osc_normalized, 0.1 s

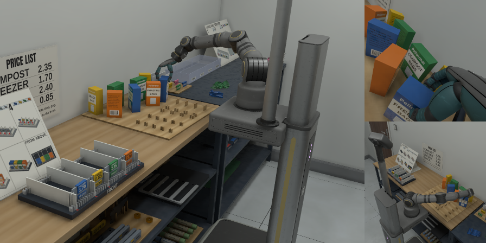R 586 -188 119, -9 23 -97, 94 35 0, 37, tips 13 14 104, 18 62 105, 3 63 105. Base. Camera -451 1765 757, 40 -84 -36, -89 -45 6

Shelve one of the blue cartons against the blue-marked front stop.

[0.000, -0.001, 0.028, 0.000, 0.000, 0.000, 0.50, 0.000, 0.000, 0.000, 0.000, 0.000, 0.000, 0.000, 0.000, 0.000, 0.000, 0.000, 0.000]
